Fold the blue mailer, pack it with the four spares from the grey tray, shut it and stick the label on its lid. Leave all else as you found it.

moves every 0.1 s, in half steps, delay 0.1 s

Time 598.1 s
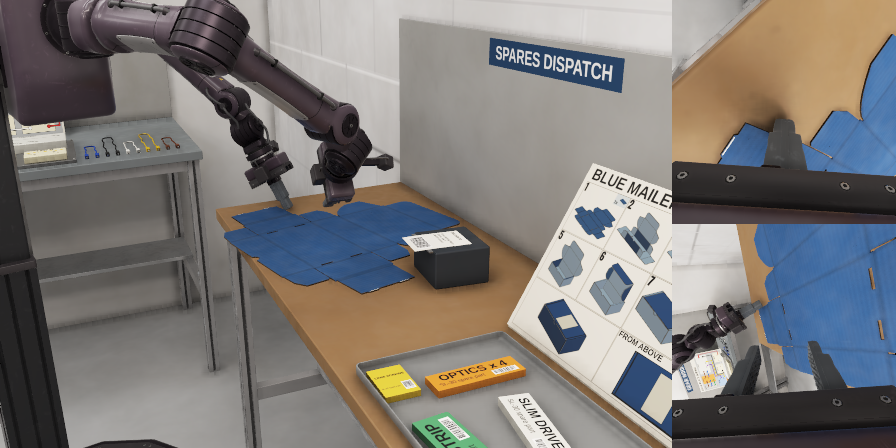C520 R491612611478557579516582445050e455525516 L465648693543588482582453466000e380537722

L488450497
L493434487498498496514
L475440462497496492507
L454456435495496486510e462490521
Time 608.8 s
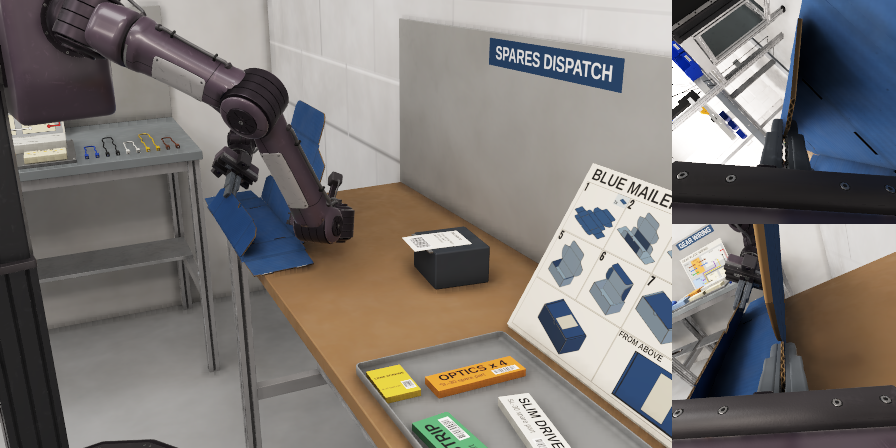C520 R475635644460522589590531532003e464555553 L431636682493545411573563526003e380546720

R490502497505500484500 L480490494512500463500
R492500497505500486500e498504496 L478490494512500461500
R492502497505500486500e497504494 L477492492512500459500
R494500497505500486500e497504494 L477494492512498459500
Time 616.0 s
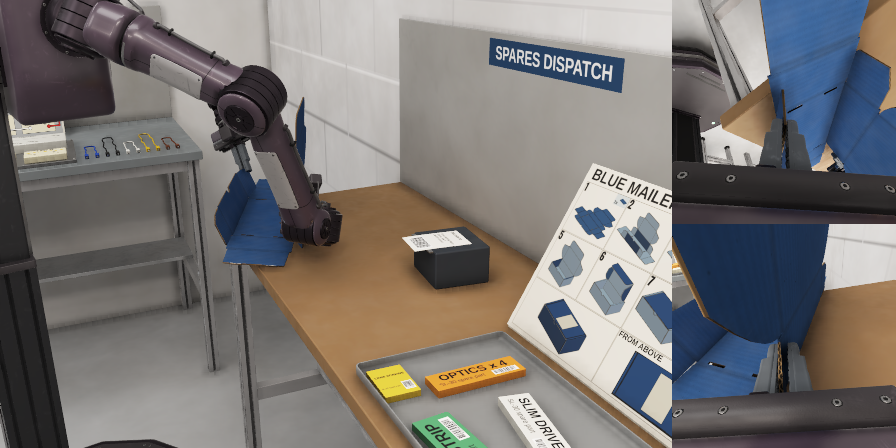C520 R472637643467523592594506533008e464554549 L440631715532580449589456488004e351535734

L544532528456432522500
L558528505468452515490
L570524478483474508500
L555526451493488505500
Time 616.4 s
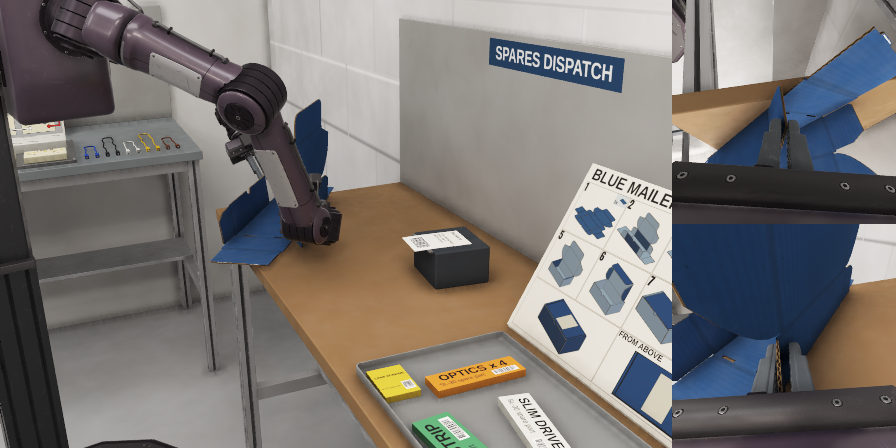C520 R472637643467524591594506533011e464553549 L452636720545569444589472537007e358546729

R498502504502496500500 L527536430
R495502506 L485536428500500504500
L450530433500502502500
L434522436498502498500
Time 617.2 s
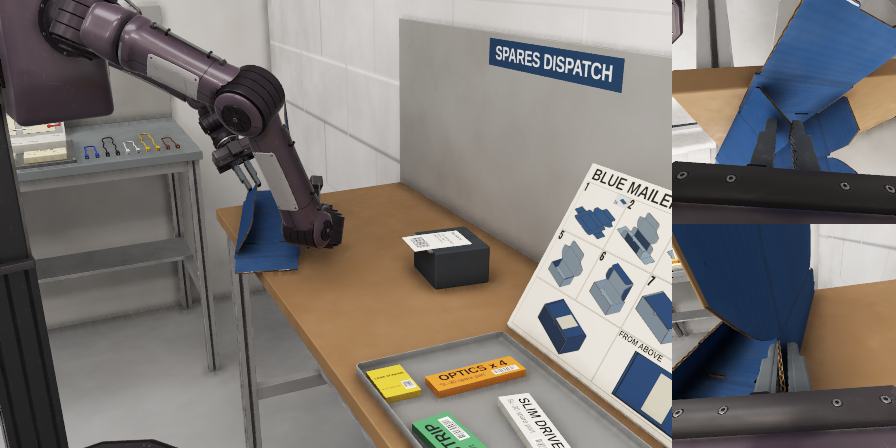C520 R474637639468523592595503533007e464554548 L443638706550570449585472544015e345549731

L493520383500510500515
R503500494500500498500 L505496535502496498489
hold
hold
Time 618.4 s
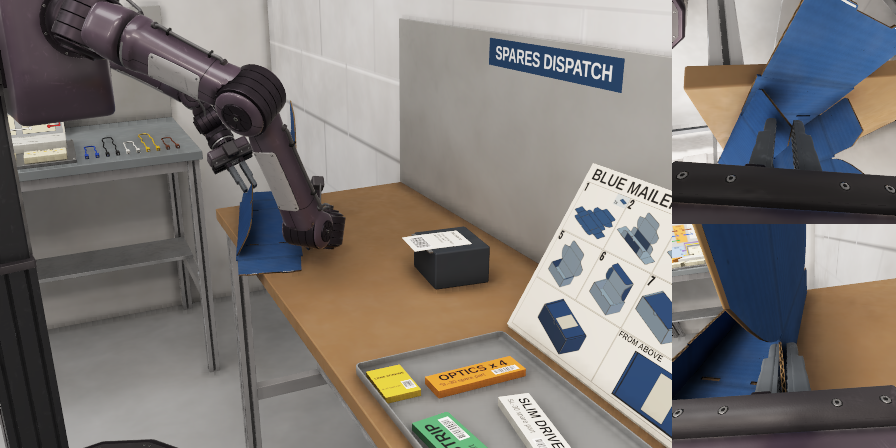C520 R475637639469523592595503531005e464553547 L441638705550572452584472546016e341548731

R491498505 L471496487517502510500
R491498505e498504500 L467494487519502512500
R491498505500496500500e498506502 L465494489521502512500
R494498503500496500500e498506504 L465494489523500514500
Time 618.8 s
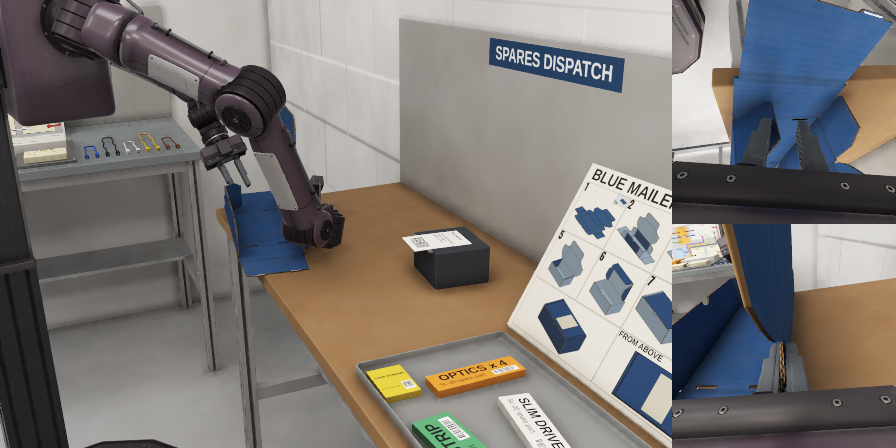C520 R474637640468523592595504532003e464554547 L436637703543581461587474542027e339546733

R496498504e499506506 L463496486523500516500
R496498504 L461496484523500516500
R495498506502498500500 L459498484525500516500
R493498505 L461496484525500516500
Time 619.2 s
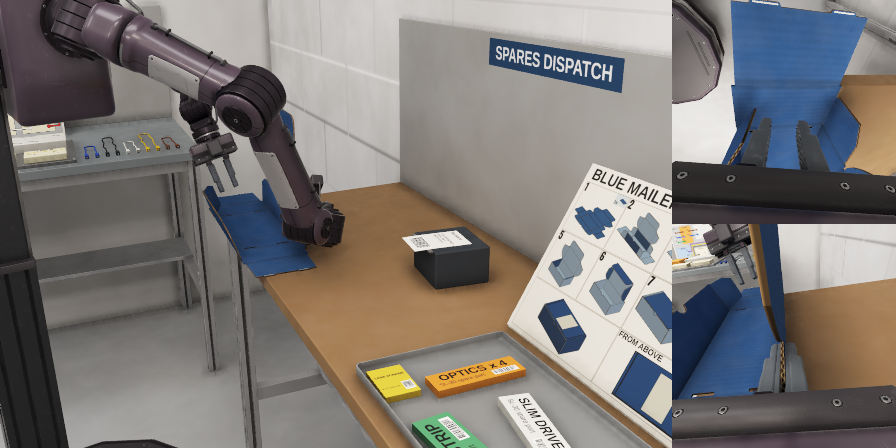C520 R473637641466524591594505534003e464554547 L428636700533591476590477538027e338543733

R493498505 L463498484523500516500
R493498505500500500500 L465498485523500516500e532494501
R495498506 L467500485521500516500
R496498504502500500500 L471500485519500514500
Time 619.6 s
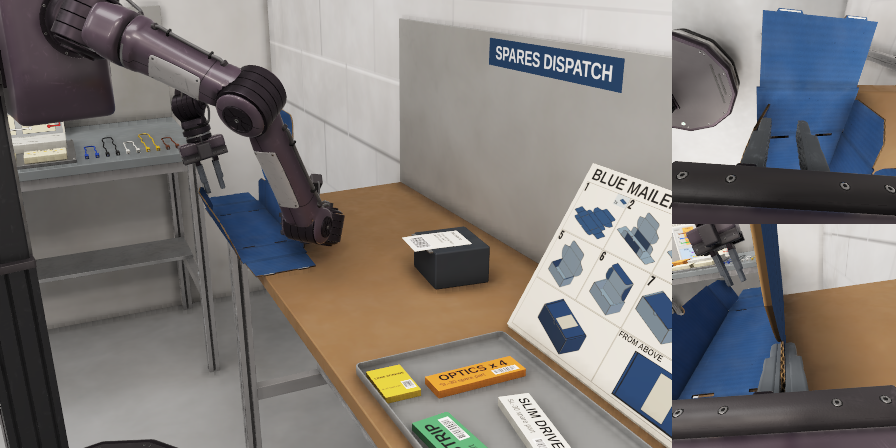C520 R472637642465523591594505535003e464554548 L420636697522597493592482534027e341542734

R496498504502500500500 L471502485517500512500
R496498504502500500500 L477500490513500509500
L487500493508500505500
hold
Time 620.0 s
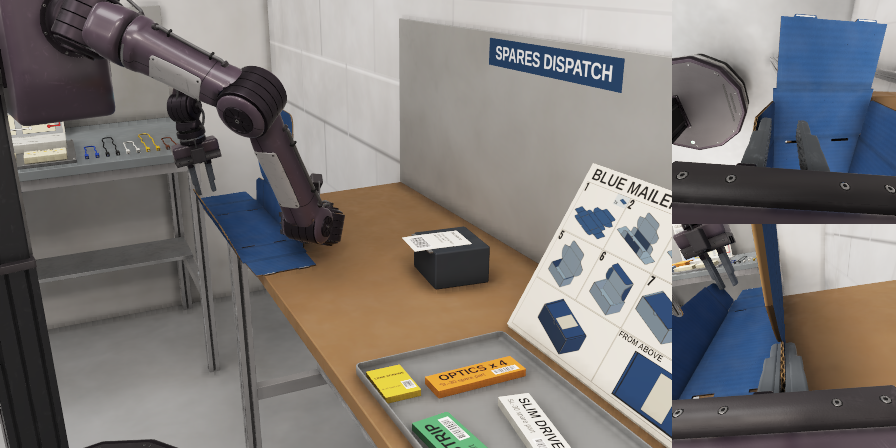C520 R472637643464523590593506536003e464554549 L415636694514599504593485532027e348543733

hold
L498498500
L498494500500500502505
L494478497
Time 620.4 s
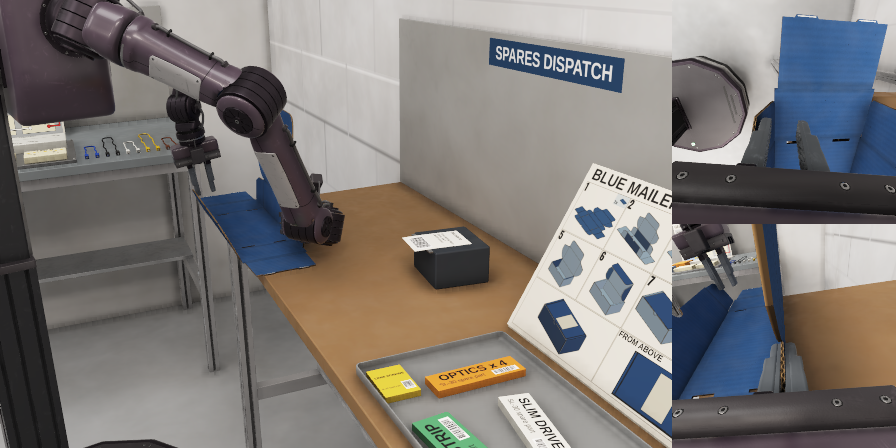C520 R472637643464523590593506536003e464554549 L415636694514599505594485532027e348543733

L491462493500500498508
L483464488503498490500
L475476486508496481500
L467490483510496475500
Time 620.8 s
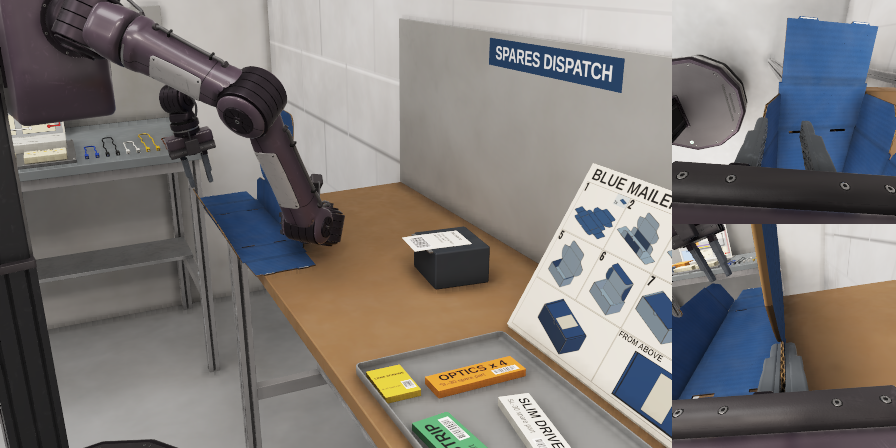C520 R472637643464523591593506535003e464554549 L412630693518598506592480533035e346541734

L467500483508496475500
L479502490506496482500
L492500497
hold
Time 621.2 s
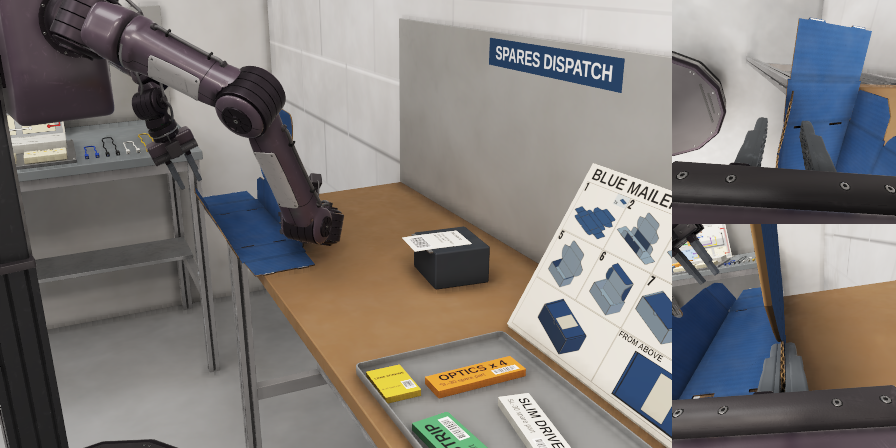C520 R471637643464523591593506535003e464554549 L407629690533594513587465534035e334541734

hold
L506514503504508498494
L514530505509516495490
L513534507509518493500
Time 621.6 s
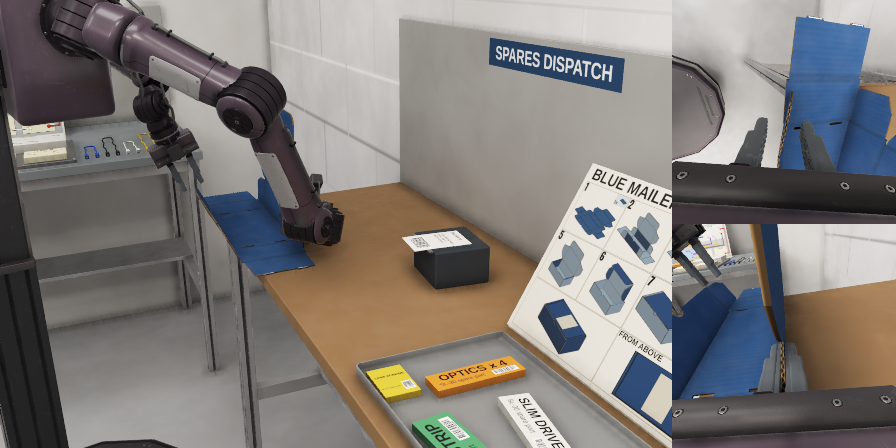C520 R472637643464523591593506535003e464554549 L409632690534593513588464529035e334541734

L511528507509516495466
L506514505
L500504500
L498500500500500498500
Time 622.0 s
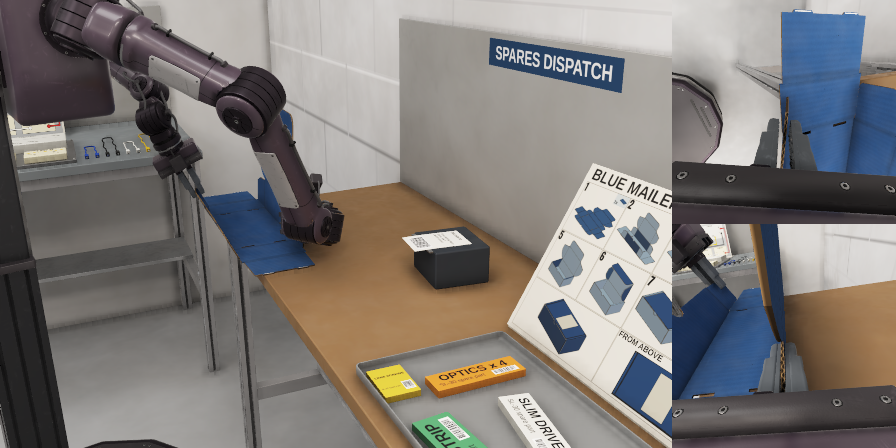C520 R472637643464523591593506535003e464554549 L411637692538591515589460520004e333543733

hold
hold
L500498500502504502500
L508496501505520511500
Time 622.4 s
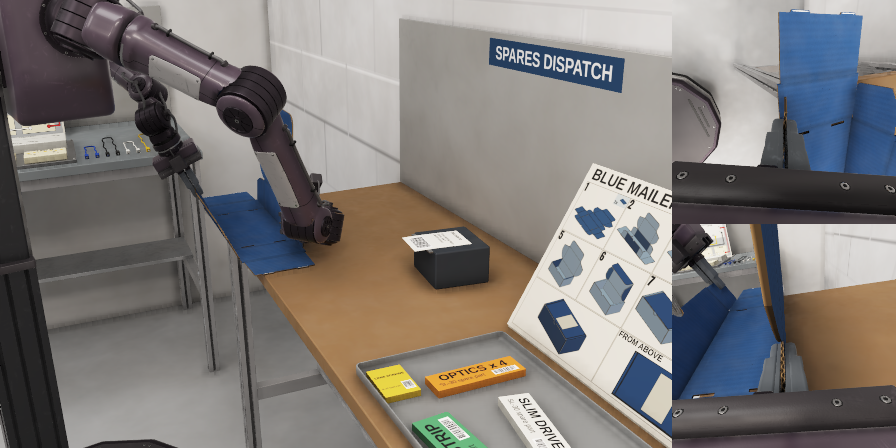C520 R471637643464523590593506535003e464554549 L411637692539591515589459519002e332543733

L518492502510540517500
L526492500512554521500e566492500
L532492499514562525500
L535494495514570525500
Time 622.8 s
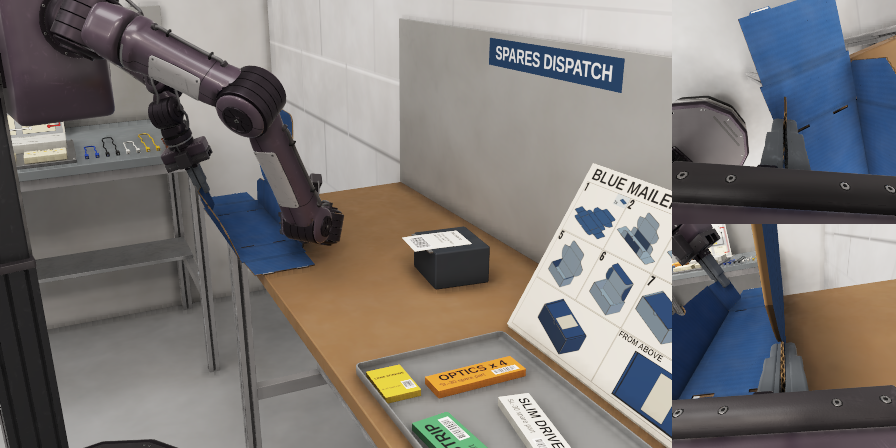C520 R471637643464523590593506535003e464554549 L416635692530595510595472486002e341542734

L535496489514576523500
L532498483514582519500
L530498479513586515500
L525498474513588513500e560486486
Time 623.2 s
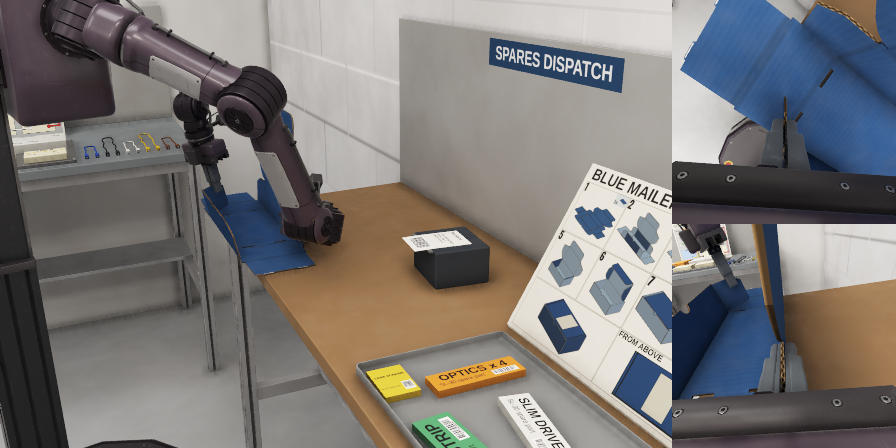C520 R472637643464523590593506535003e464554548 L424635690518598506572491431002e357540732

L519498470513588509500e554484485
L511500467514588505500e543486486
L505502466512588505500e538488485
L499502466512586505500e533488487
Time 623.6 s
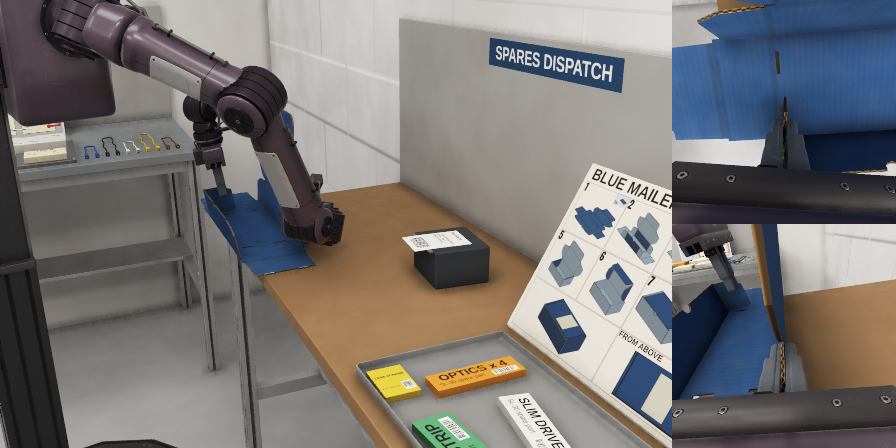C520 R472637643464523590593506535003e464554548 L427635683514599506512504401002e369537728

L495502467510582505500
L491502471510576505500
L488500475508570503500
L486500479506562503500
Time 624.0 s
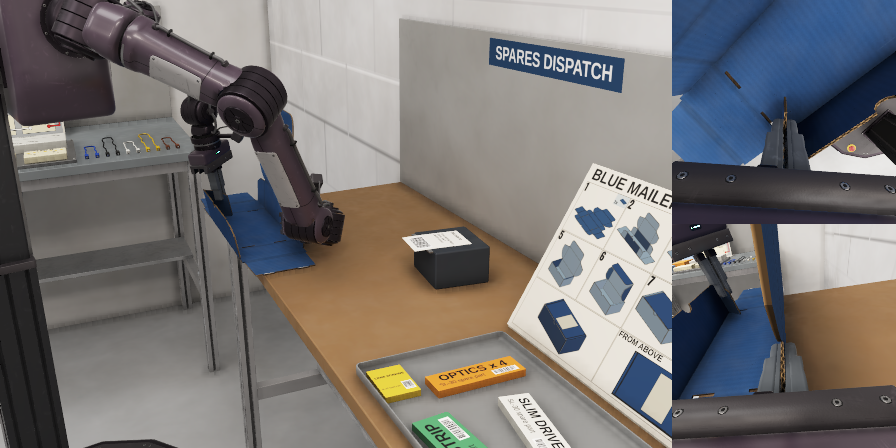C520 R472637643464523590593506535003e464554549 L426635677513599506453512413002e376535726

L486502483504550502500
L491500489502530502500
L496498496498510500514
hold
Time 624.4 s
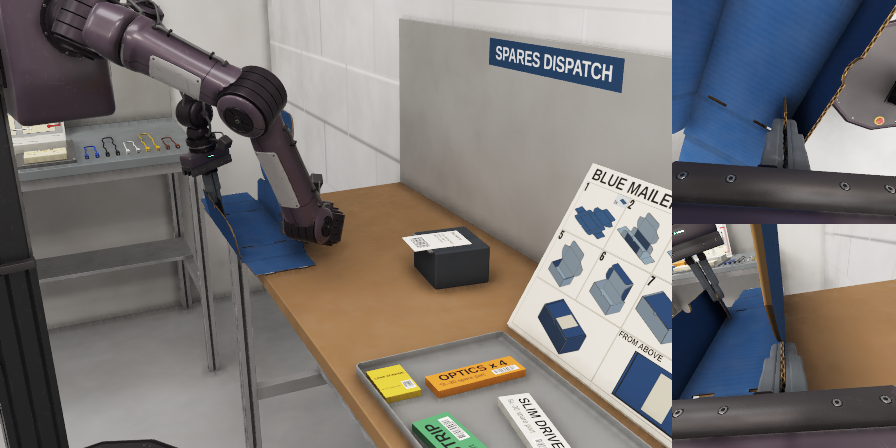C520 R472637643464523590593506535003e464554549 L424636674513599506428514432002e378533724

hold
hold
hold
hold
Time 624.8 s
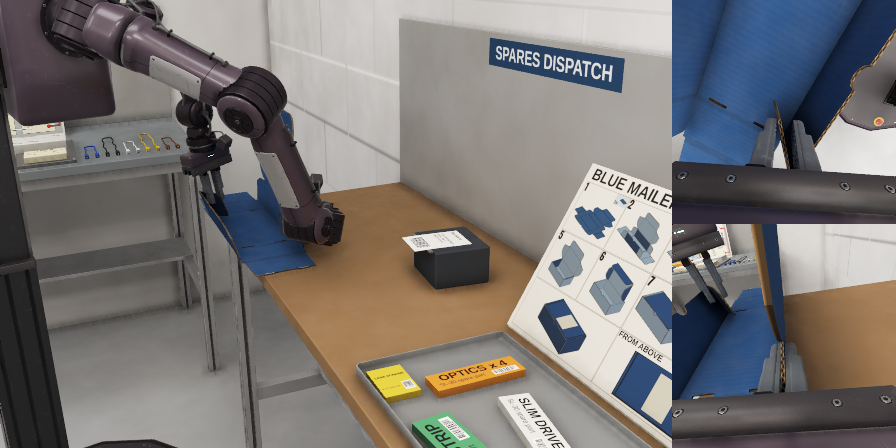C520 R472637643464523590593506535003e464554549 L425636674513599505428513431016e378533725

L496500500500500500500
hold
hold
hold
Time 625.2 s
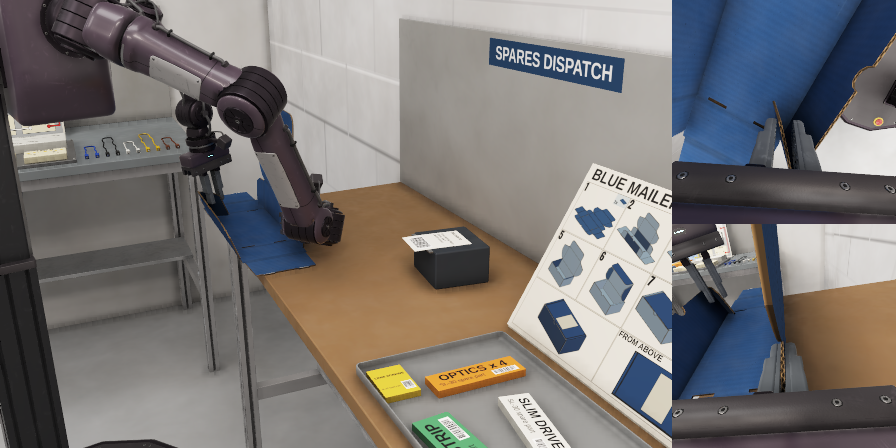C520 R472637643464523590593506535003e464554549 L424636674513599505428513431016e377533725

L496478502500500500507
L492458501
L492448499
L490452501
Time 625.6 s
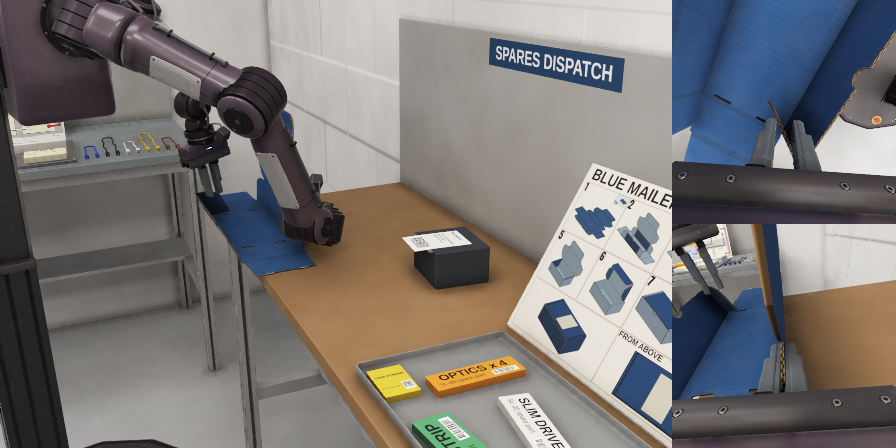C520 R472637643464523591593506536003e464554549 L424630674513599505428513431016e376531726

L494470501
L498490502
hold
hold
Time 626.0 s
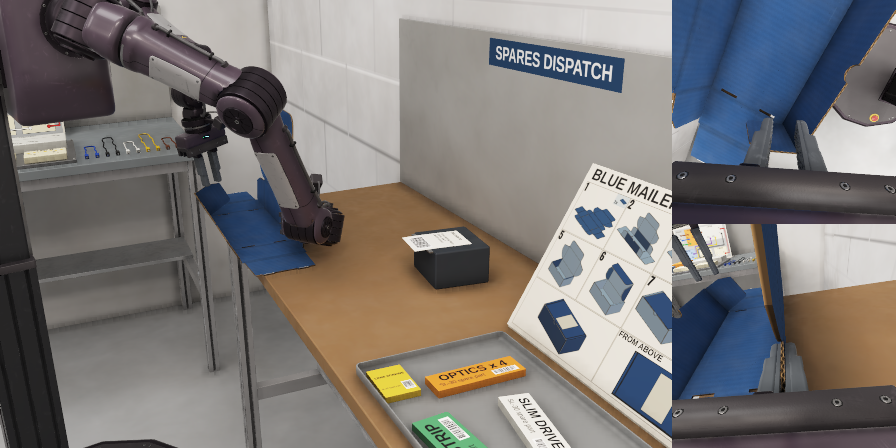C520 R472637643464523591593506535003e464554549 L423625674513599505429513431023e375527727

hold
hold
hold
L500498518490476501477
L502496538478448504500e449500525
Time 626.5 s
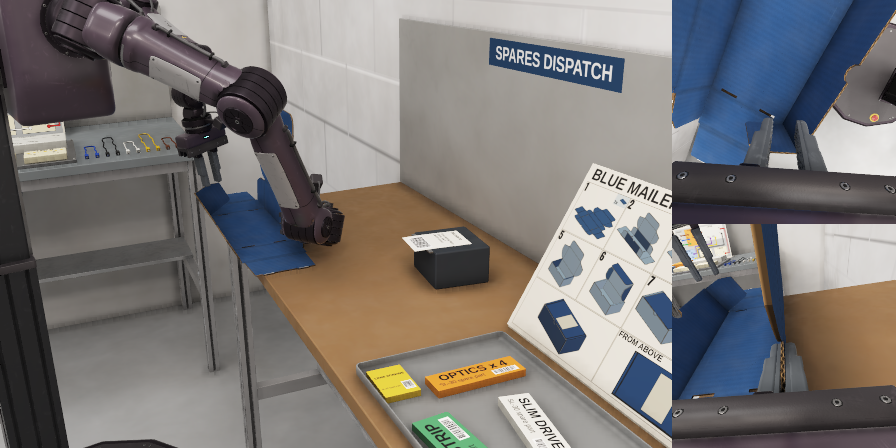C520 R472637643464523591593506535003e464554549 L423625674513599505428513431023e375527727

L503496557469430505500e431504530
L506496565465420505500e425506527
L508496567463416505500
L508494565463416505500
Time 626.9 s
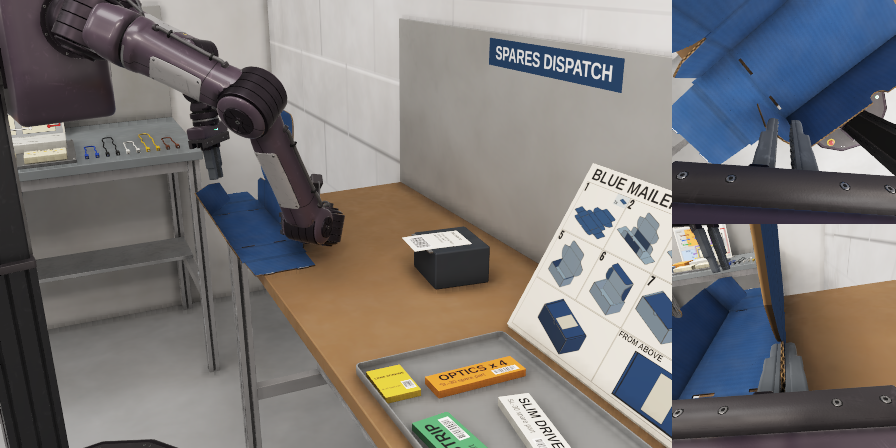C520 R472637643464523591593506535003e464554548 L425624685511599490470493405005e361528733

L506496565463414505500
L508496565463414507500
L512500561463416509500
L519506556461418510500
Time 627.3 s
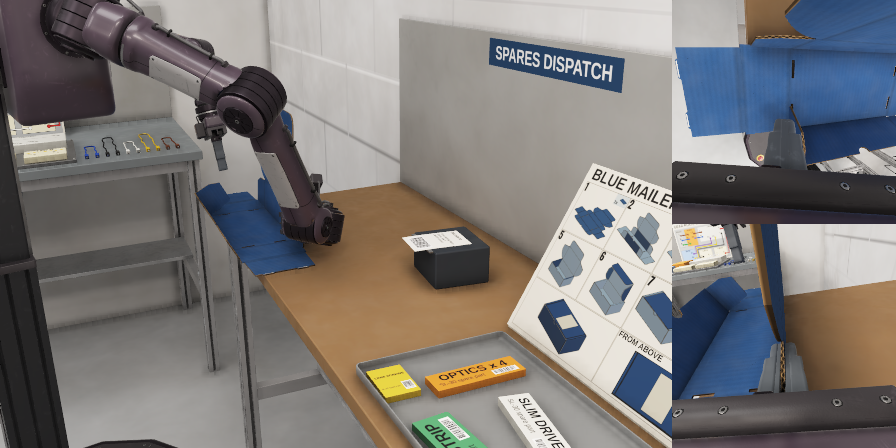C520 R472637643464523591593506535003e464554549 L427623700520594471535466413000e345531735

L528518547456422516500
L536528540452424522500
L541534534450426523500
L541536534450426523500
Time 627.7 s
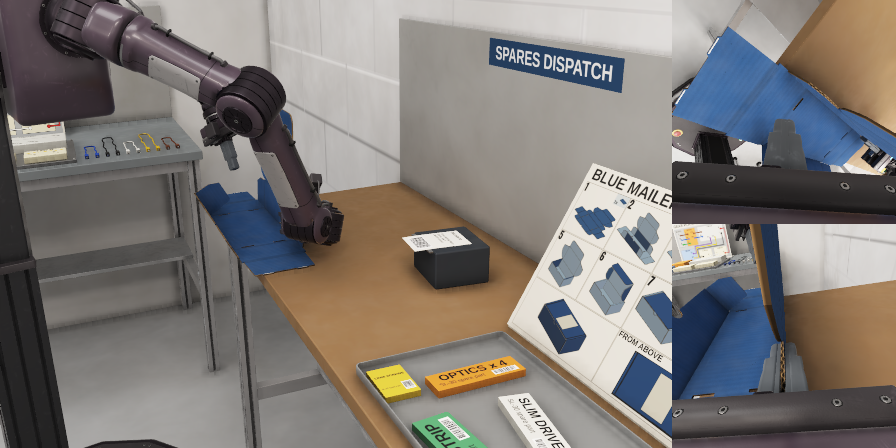C520 R472637643464523591593506535003e464554549 L433627711530585457580453464000e343537735

L541534534450426523500
L544534528452430524500
L558530507466450517500
L570524482481472508500
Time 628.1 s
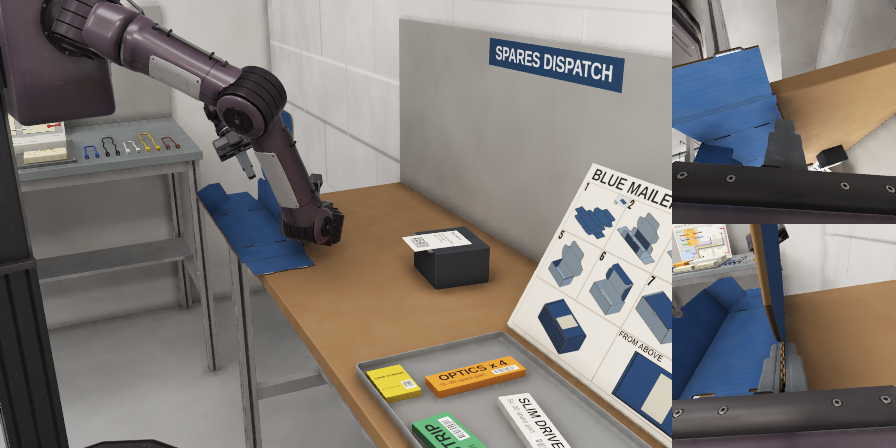C520 R472637643464523591593506535003e464554548 L443635719543572446590468529000e349548731

R498498498 L558516457494488503500
L529512444500496500500e519512490
L489504449
L453500461500500496500
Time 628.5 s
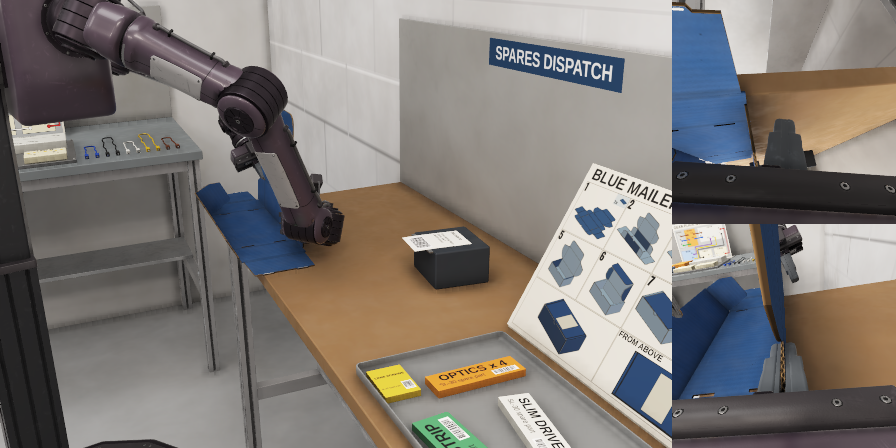C520 R472637643464523591593506535003e464554548 L455640711547569446586475544000e358553727

L439498468501500494500
L441498464500498496514
L450500455502498498508
L463500446504500498525
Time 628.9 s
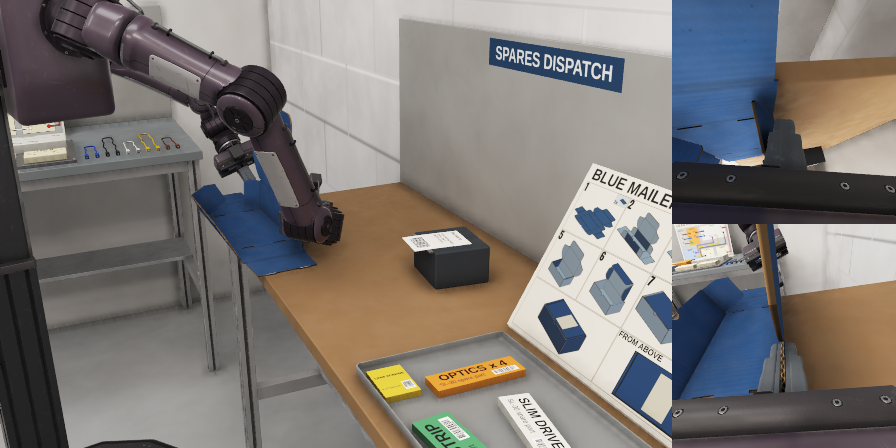C520 R471637643463523590593506536003e464554549 L444640703550568446585473544000e344553729

L480500438506500501500
L494502433506500503520
L510504435
L526504440
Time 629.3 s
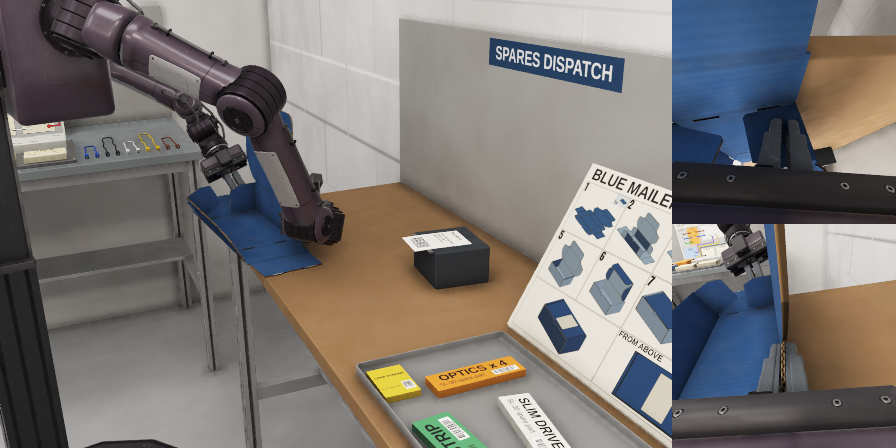C520 R472637643464523590593506536003e464554549 L439640691550571450585471544006e338554729

L534502459
L534500477500500500500
L521498490
hold
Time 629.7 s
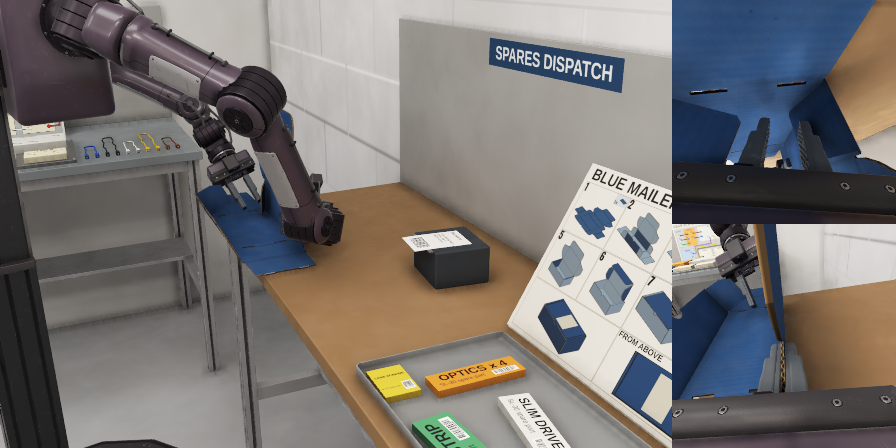C520 R472637643464523591593506535003e464554548 L446641682550571450585471544030e344558727

hold
hold
hold
L478498516500500500481
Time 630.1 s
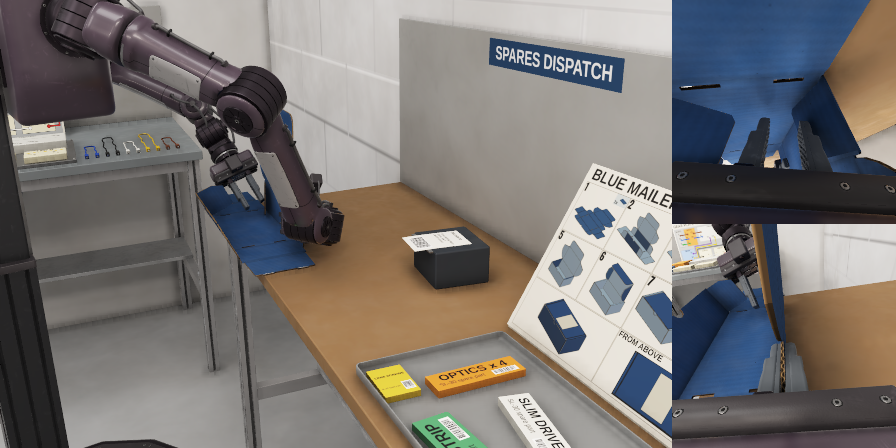C520 R472637643464523591593506535003e464554548 L447641681550571450585471544030e345558727

L458496536500500500478
L455492556
L463490569
L471490576
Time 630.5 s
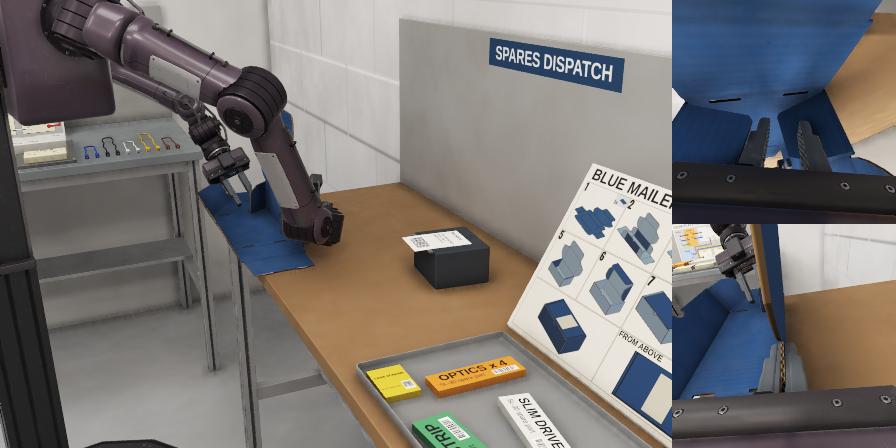C520 R472637643464523591593506535003e464554548 L440640688550571450585471544023e339555729

L469492569502500500510e485474511
L442492537508498499500
L411492502516496500529
L393494482520494500500
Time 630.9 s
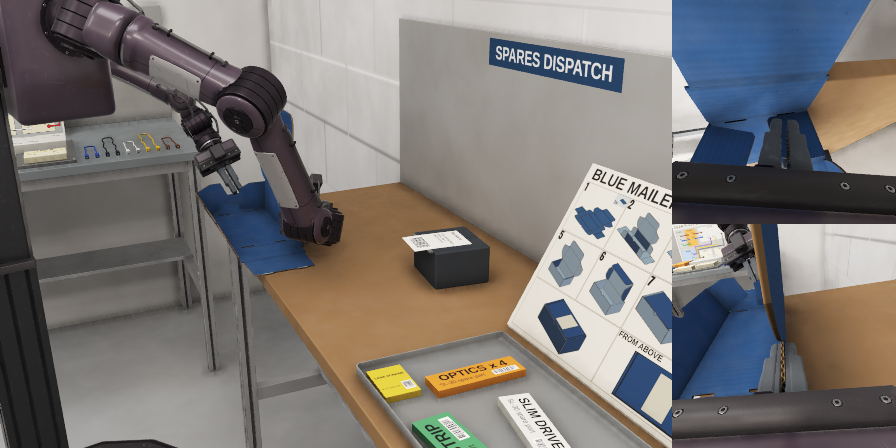C520 R472637643464523591593506535003e464554549 L432639702550572452585470544005e331549731

L394500476524492496540
L405524467529490489540
L420546458534486481540
L440562458534486479540
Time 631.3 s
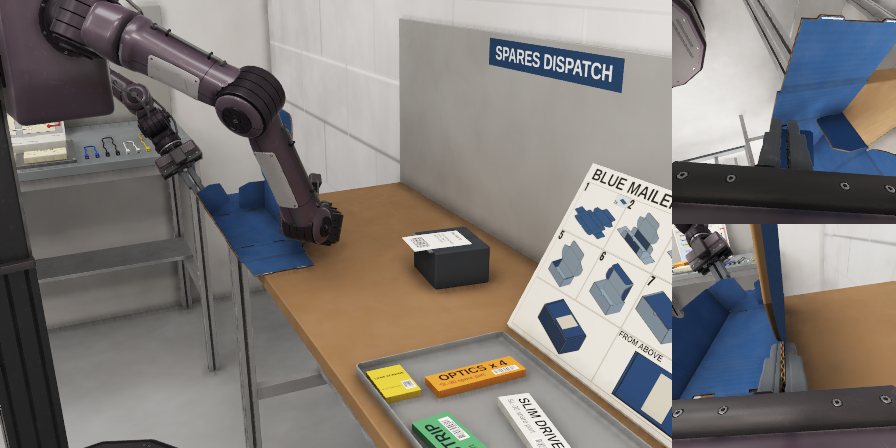C520 R471637643464523591593506535003e464554549 L409640697555577469581459542012e312539729

L461572468530488483540
L495580487517492490540
L528580505506496497530e543570490
L545560514e547552494
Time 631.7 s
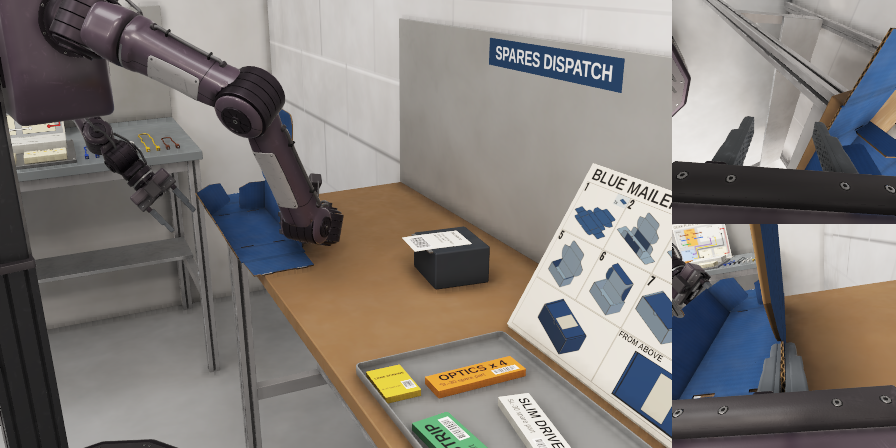C520 R471637643464523591593506535003e464554549 L401656691566574490571441538070e311549726

L541534514
L519500512494502499500
L501474510490504501500
L493460507490504501500
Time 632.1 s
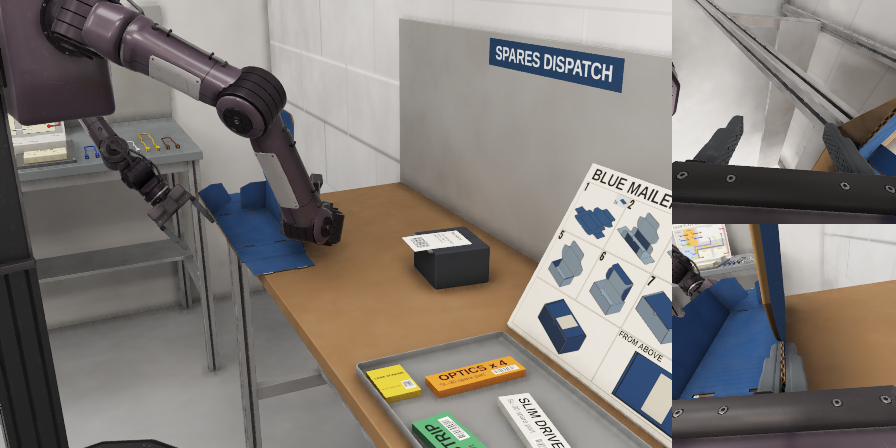C520 R472637643465522591594506535003e464554549 L409664694567574489571441539085e318555725

L496458504488504501500
L498460498488506501500
L503460494488506501500
L503462490488504499500
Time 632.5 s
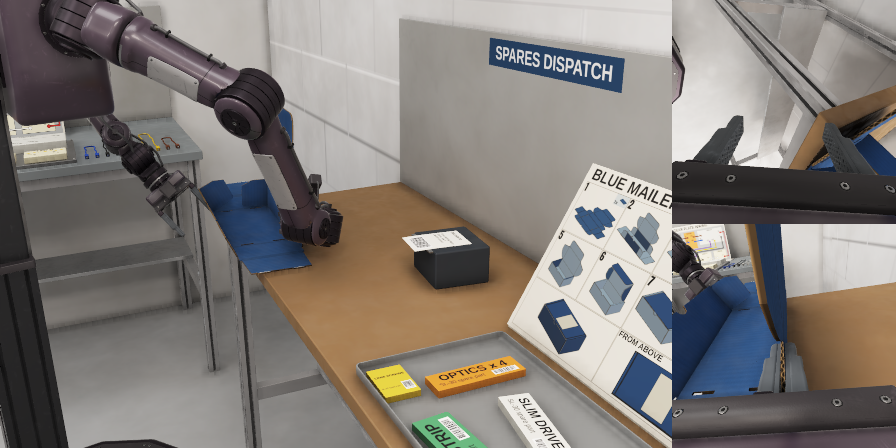C520 R471637643465521591594506535003e463555548 L408656695565573480573446541085e315548727

L501462486488504499500
L504464482488506501500
L508466479488506501500
L508470475488504499500
